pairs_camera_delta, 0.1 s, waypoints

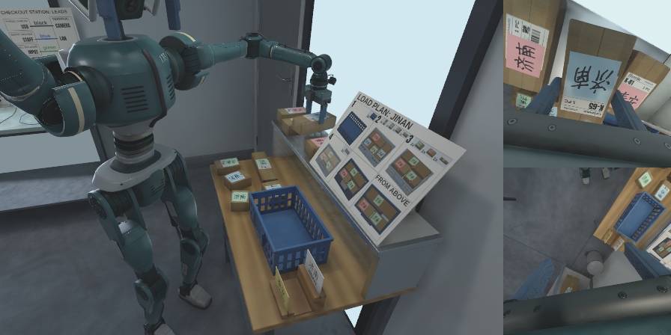R -164 -221 443, 0 84 54, 51 -46 72, 110. L 256 -204 1151, 0 84 55, 44 49 -75, 76. Base. Camera 775, 0 -84 -54

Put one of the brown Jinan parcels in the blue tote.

R: position x=-1 y=+1 z=+0 | L: position x=-33 y=-4 z=-45 rotation rx=+0.0 ry=-14.7 rz=-9.5 grip=-14 | base forward=+0 left=+0 turn_left=+0.0
